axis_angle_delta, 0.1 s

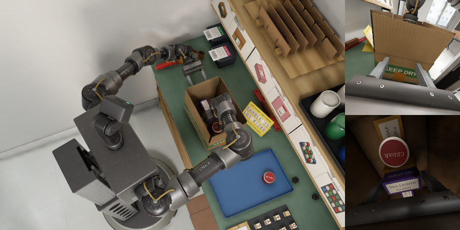R 553 3 87, 3 21 -98, -98 19 1, 98. L 592 184 137, -18 -96 -24, -98 18 0, 70. Base. Camera 60 -424 1535, 20 35 -91, 84 -55 -3

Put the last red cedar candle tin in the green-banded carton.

right position: 0.1 0.0 2.8
left position: 0.0 0.0 0.0
base: 0.0 0.0 0.0
